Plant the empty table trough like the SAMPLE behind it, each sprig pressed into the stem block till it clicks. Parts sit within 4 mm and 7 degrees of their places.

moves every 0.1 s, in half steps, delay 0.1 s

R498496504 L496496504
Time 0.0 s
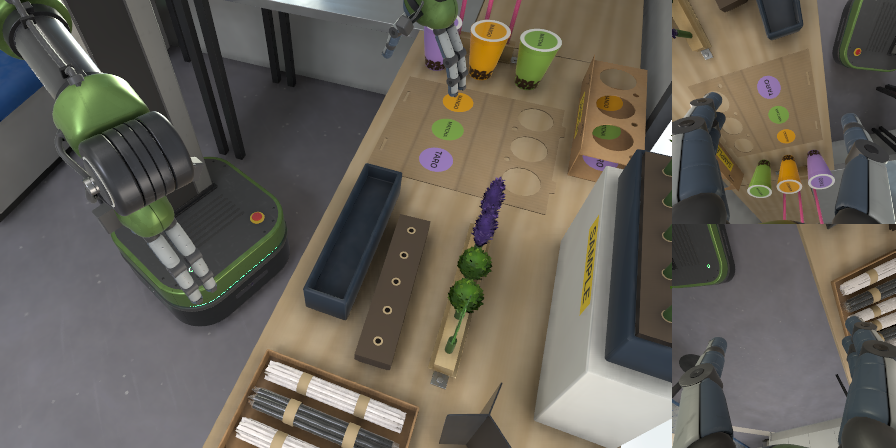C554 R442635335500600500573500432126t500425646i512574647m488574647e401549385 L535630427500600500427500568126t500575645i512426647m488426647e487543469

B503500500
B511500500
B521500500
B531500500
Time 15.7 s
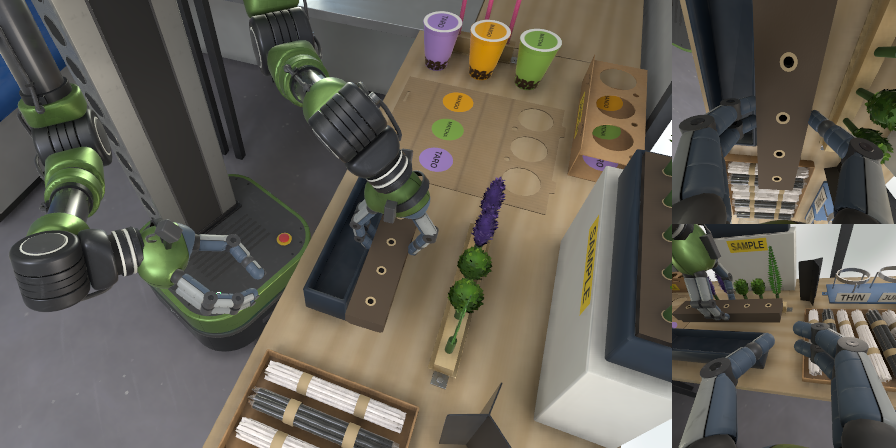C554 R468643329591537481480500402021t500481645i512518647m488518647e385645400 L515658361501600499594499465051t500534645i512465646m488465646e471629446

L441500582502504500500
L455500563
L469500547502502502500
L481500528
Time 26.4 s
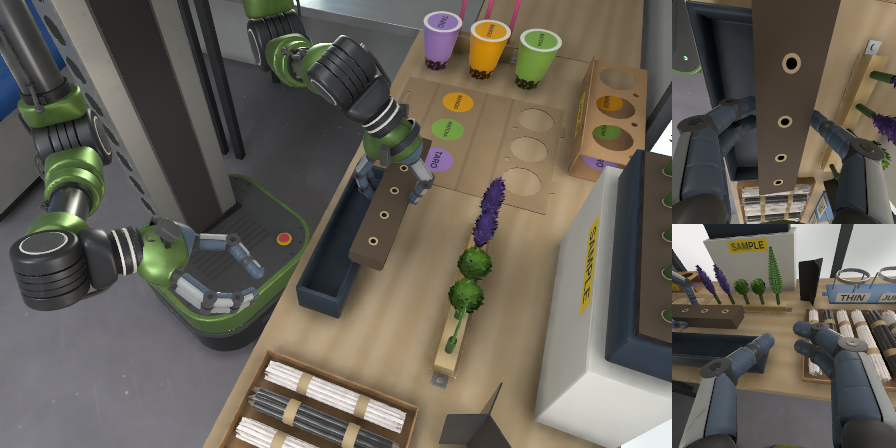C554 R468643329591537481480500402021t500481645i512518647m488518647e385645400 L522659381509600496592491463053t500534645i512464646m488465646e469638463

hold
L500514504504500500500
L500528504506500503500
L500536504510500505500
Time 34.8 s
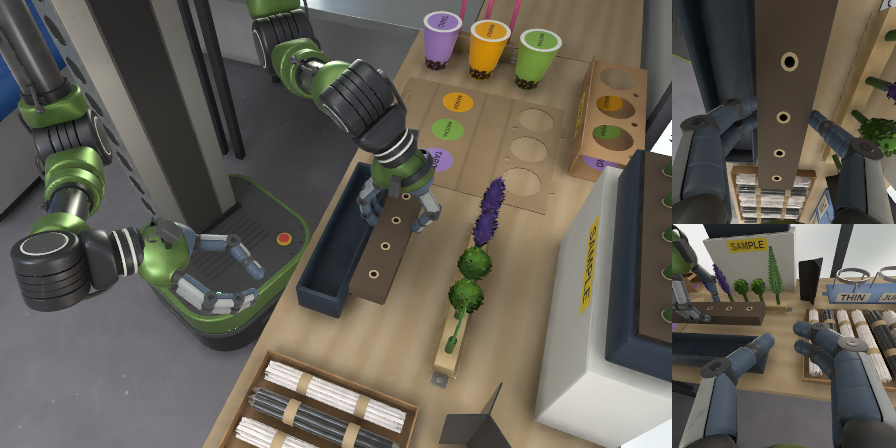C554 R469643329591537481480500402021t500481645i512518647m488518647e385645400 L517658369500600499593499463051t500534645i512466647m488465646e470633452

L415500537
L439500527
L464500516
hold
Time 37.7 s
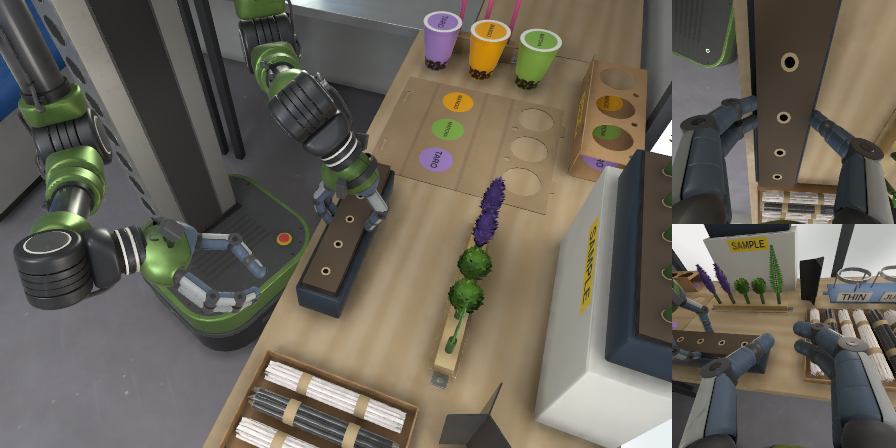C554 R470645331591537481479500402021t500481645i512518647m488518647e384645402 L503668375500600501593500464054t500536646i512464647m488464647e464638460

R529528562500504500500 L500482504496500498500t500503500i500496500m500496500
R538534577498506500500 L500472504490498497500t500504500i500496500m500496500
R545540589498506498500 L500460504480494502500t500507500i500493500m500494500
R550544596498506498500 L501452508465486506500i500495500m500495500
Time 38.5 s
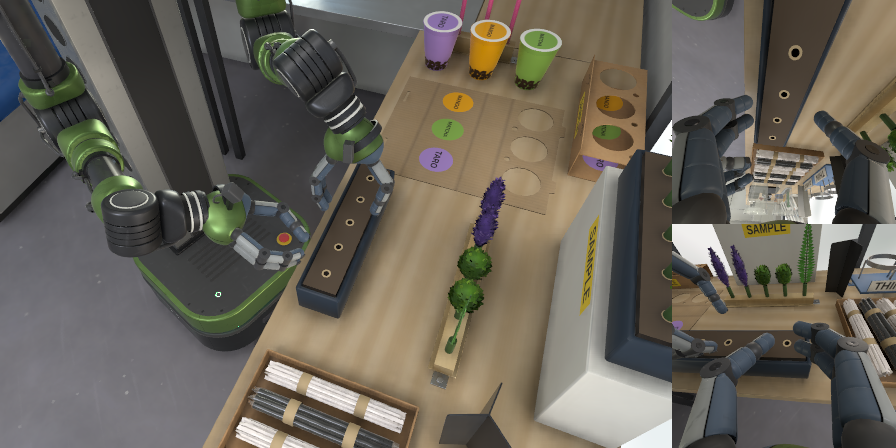C554 R486657356590536475473500404021t500481645i512518647m488518647e377646419 L503656376490591461599505486054t500536646i512464647m488465647e463642471

R582520519500504500500 L506470535434444551500t500488500i500512500m500512500
R593512498500504500500 L508476539438442556500t500488500i500512500m500512500
R604510489500506498500 L507480543443440560500t500488500i500512500m500512500
R610510492498506498500 L507486545447440563500t500496499i500504499m500503499
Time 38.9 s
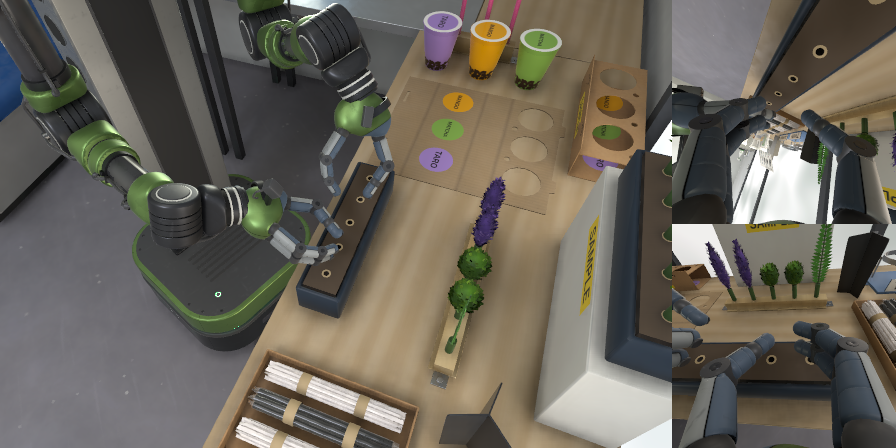C554 R501660356589536473470500404021t500481645i512518647m488518647e382646414 L504652382483568428593535512027t500522646i512478647m488478647e460645485

R612516508498506498500 L507490547451440565500t500498500i500503500m500503500
R610520526498506498500 L507492547452440567500t500496499i500503499m500503499
R606526542500506498500 L505492547454440569500t500490497i500508498m500508498
R603530551500506500500 L505494547456442572500t500499500i500501500m500501500
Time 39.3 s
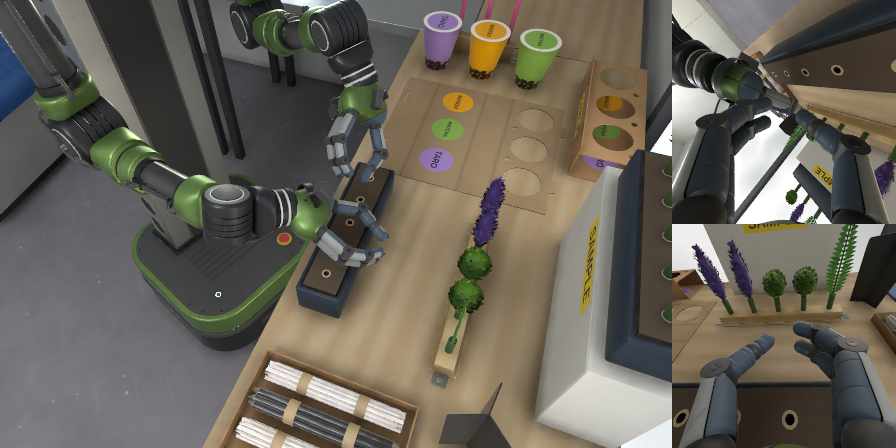C554 R519663359589535469467500406021t500481645i512518647m488518647e391645408 L506650388491540409566571525017t500517644i512482646m488482645e453646498

R601532553500506500500 L505494545458442572500t500495499i500504499m500504499
R601532549500506500500 L505494545460442572500t500504502i500498501m500498501
R603534537500506498500 L503494543464444573500t500496499i500503499m500503499
R602534521 L504492541466448571500t500503501i500499501m500499501
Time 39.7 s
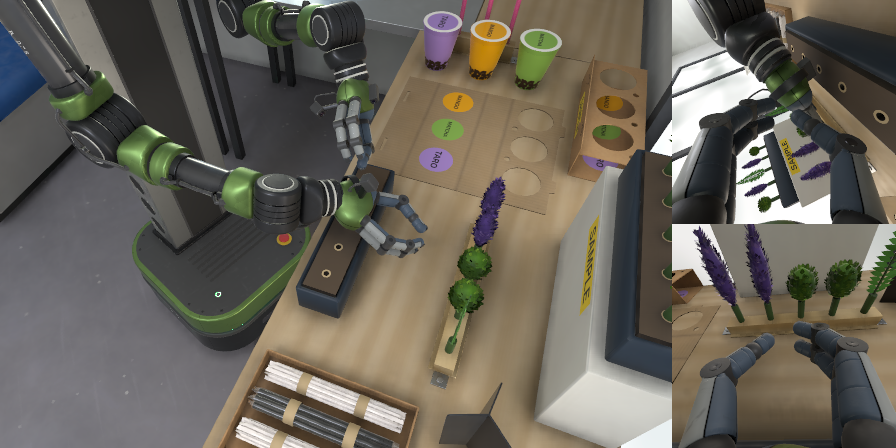C554 R536669367588535466464500407021t500481645i512518647m488518647e401643406 L507649395509519402524595521016t500517644i512483646m488483645e445645508

R592530506 L502494534471456563500
R579526493 L503494528474464553500
R558518488 L500496520482474538500
R540512488 L498496514489484525500
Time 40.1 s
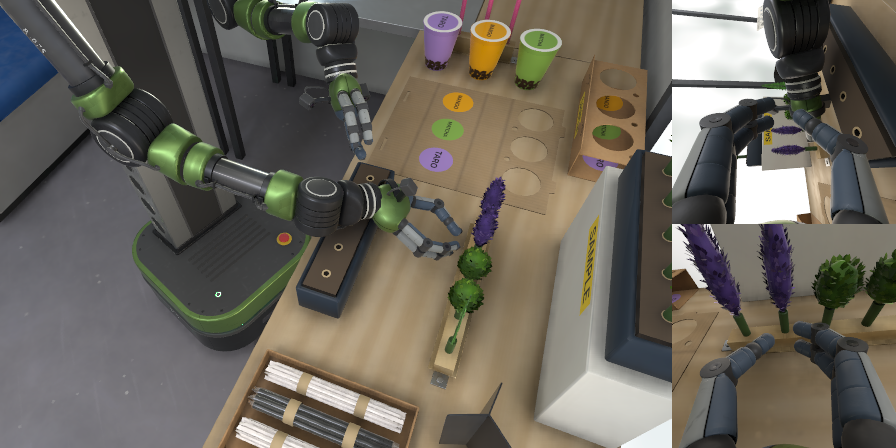C554 R548673366587534466463500407021t500481645i512518647m488518647e414638402 L508648399524511403495599510020t500519645i512482647m488482646e439644513

R521506492 L497498508495492511500
L498498504
R502500498
hold
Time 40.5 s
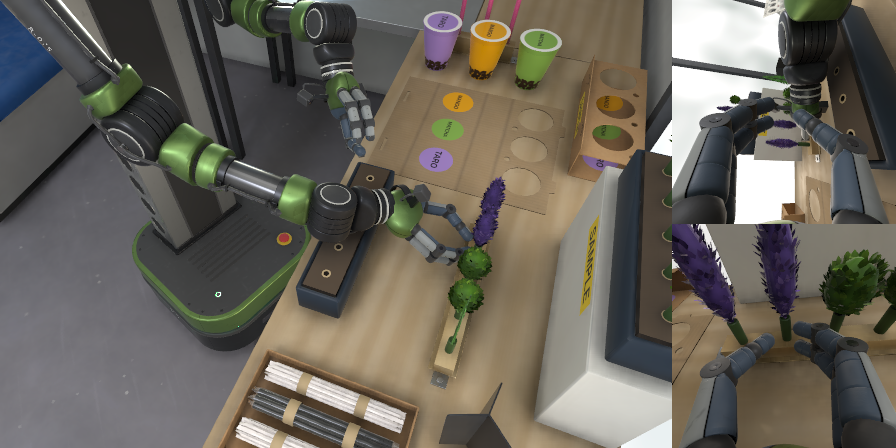C554 R551674365587534466463500407021t500481645i512518647m488518647e418636400 L508647400526510404489599508020t500519645i512482647m488482646e438644514

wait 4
R496498500 L496500500
hold
hold
R498498500
L498498500
hold
hold
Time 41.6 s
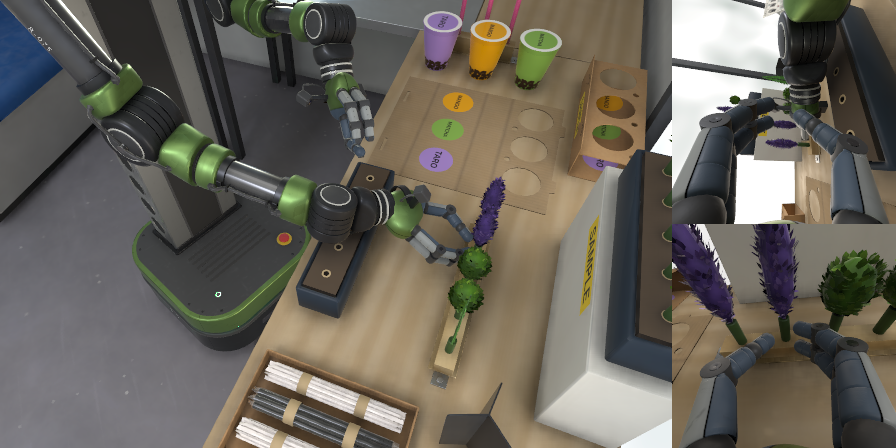C554 R551674365587534466463500407021t500481645i512518647m488518647e418636400 L508648400526510404489599508020t500519645i512482647m488482646e438644514

R504498496 L489506505495494508500
R513498493 L477516510490488515500
R519500490 L460530514483480528500
R519500490t500504500i500496500m500496500 L452540517478474536500
R515500494i500495500m500495500 L456546515478472540500
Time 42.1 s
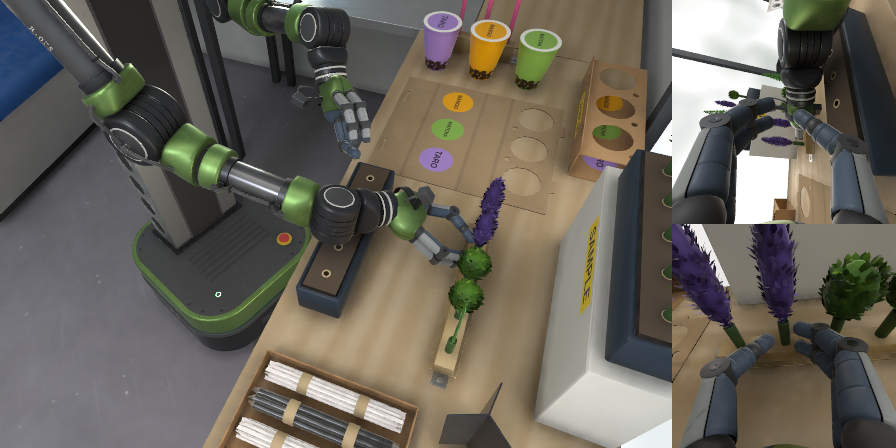C554 R554674363587534466463500407020t500481645i512518647m488518647e421635399 L503651401534507406477597499020t500519645i512482647m488482646e435642521

R510498497t500504500i500495500m500495500 L471546511478474538500
Rt500504500i500495500m500495500 L498538500480474536500
Rt500504500i500495500m500495500 L528528487478472538500
Rt500505500i500495500m500495500 L557516474475466546500
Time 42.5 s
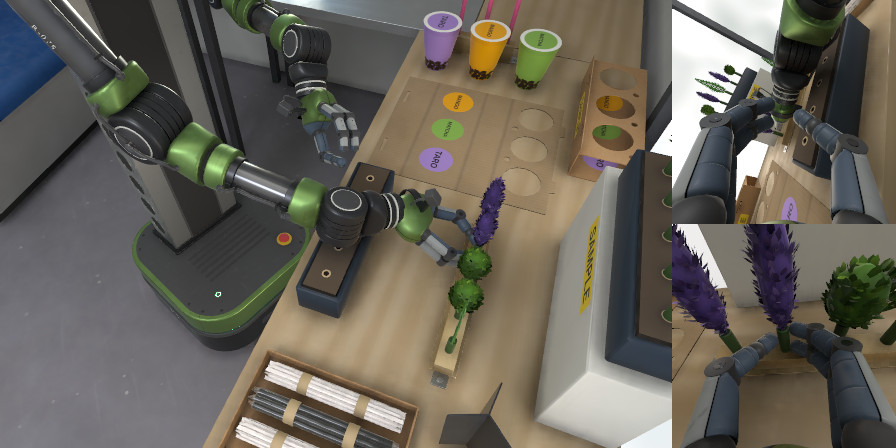C554 R555674363587534466463500407010t500486645i512513647m488513647e423633398 L502658402547504412458589482020t500519645i512482647m488482646e434640526

R498496500t500502499i500498499m500498499 L578508464468460553500
R498482500t500507497i500494497m500494497 L593504460465456561500
R498464500t500512494i500490495m500490495 L601508457461452566500
R498438500t500513493i500490495m500489495 L603514457460452568500
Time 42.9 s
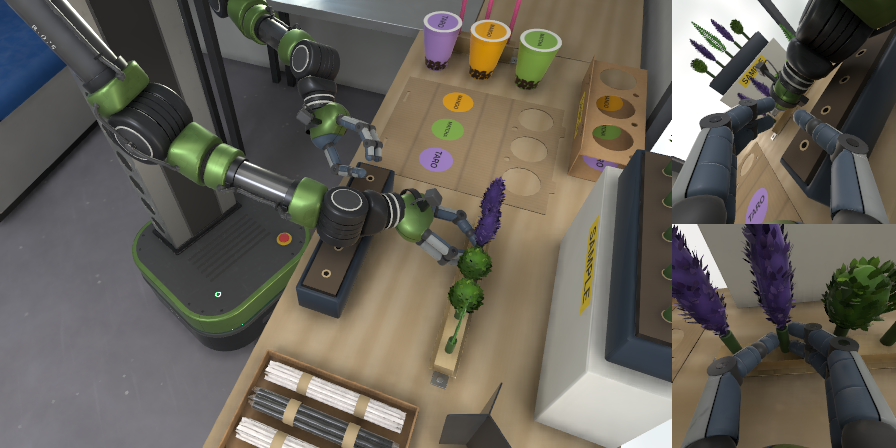C554 R555673363587535466464500407008t500487645i512511647m488512647e422634398 L514659397562506422442571459020t500519645i512482647m488482646e440644516

R496422502t500513494i500490496 L603522457460450570500
R481424506i500490496 L603530459460450570500
R462436514t500511496 L601536459460450568500
R433452521500502500500 L599540459463452566500
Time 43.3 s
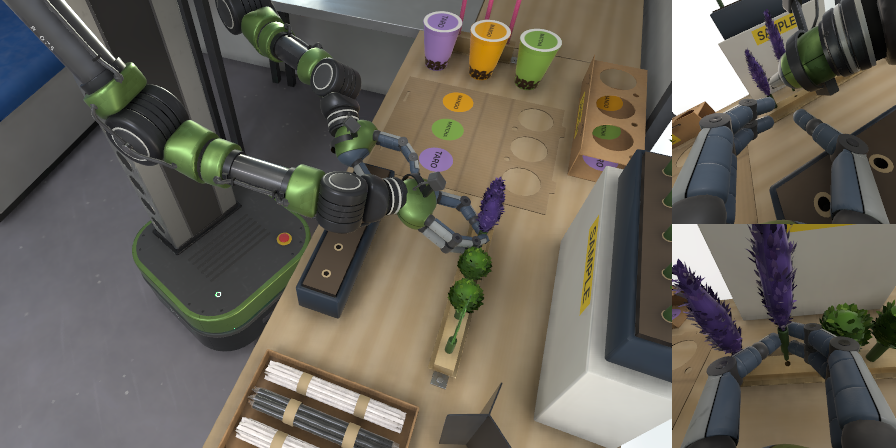C554 R553661363587535466463500407005t500489644i512511646m488511646e418636400 L534665390579520441438529427020t500519645i512482647m488482646e449646504

R407464522500504500500 L597538456465456561500
R382474509500506500500 L593536456475468542500
R368482492500508500500 L583532459
R365488469500508500500 L566526465
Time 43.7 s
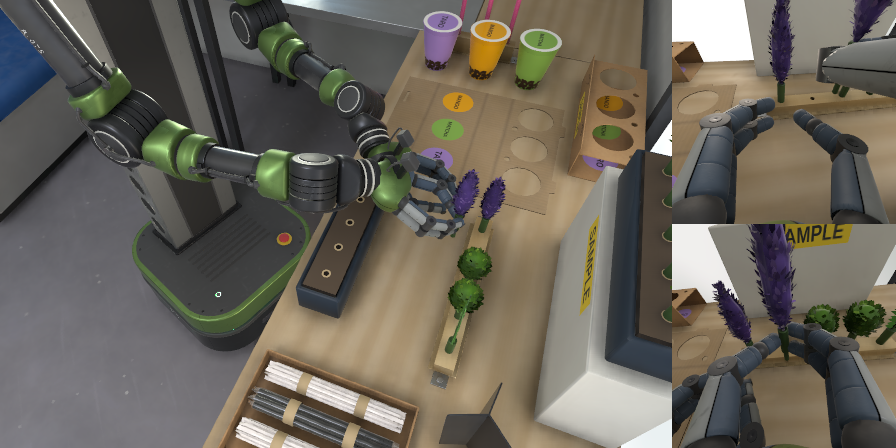C554 R536656365586535464461500408005t500489644i512511646m488511646e403643405 L550671383582533453450501413020t500519645i512482647m488482646e459646491

R364494457500510502500 L547518475
R362498459500510502500 L528510485500500502500
R360502473500510502500
R369504498500508500500
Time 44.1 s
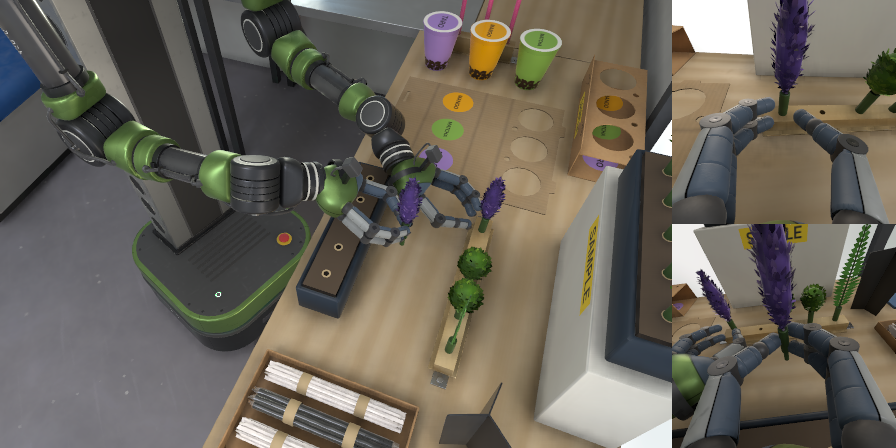C554 R517656359584536460457500410005t500489644i512511646m488511646e387646411 L556674379582534454451500413020t500519645i512482647m488482646e463645486

R385506518500506500500
R413506527
R439504526
R464502516500502500500
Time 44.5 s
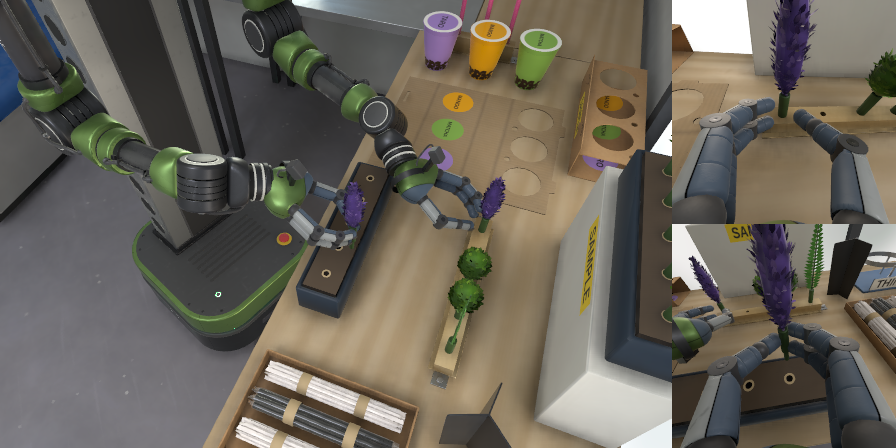C554 R498657362583536457454500411005t500489644i512511646m488511646e374646420 L556674379582534454451500413020t500519645i512482647m488482646e464645486

hold
hold
hold
hold
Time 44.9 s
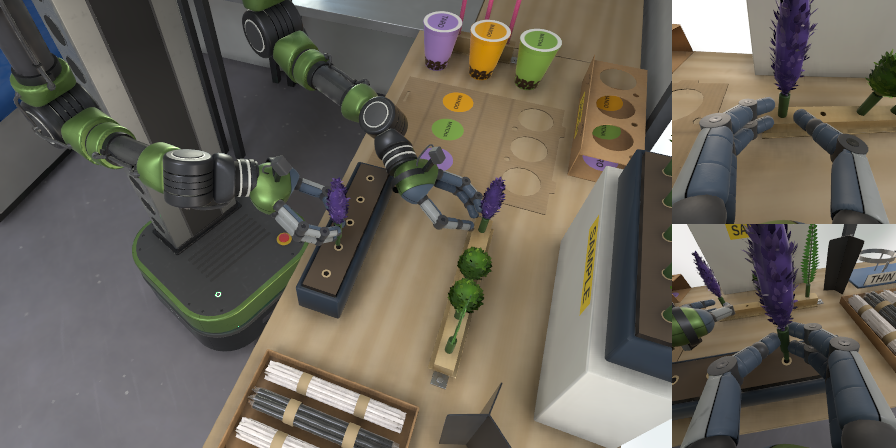C554 R496657362582536457454500411006t500488645i512511646m488511646e372646421 L556674379582535454451500413020t500519645i512482647m488482646e464645486

R498506502
R496510504
R498514502
R500512500
R500512500
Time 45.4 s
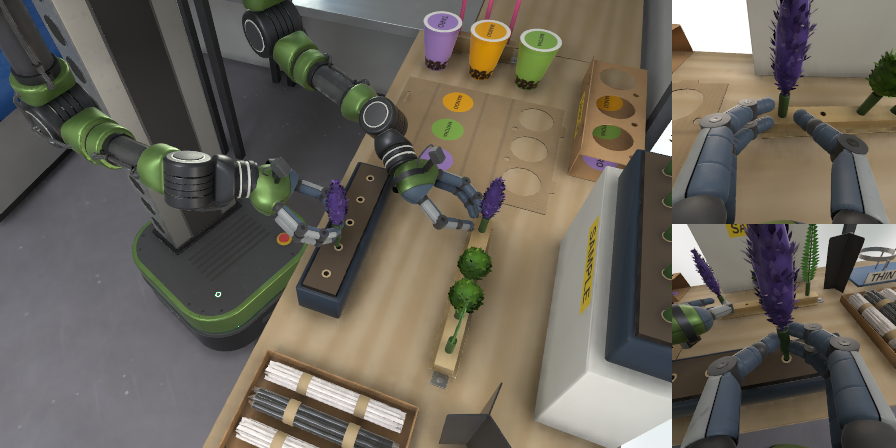C554 R496659363582536457454500411006t500488645i512512646m488511646e372646421 L556674379582535454451500413020t500519645i512482647m488482646e464645486

R500510500
R498508502
hold
hold
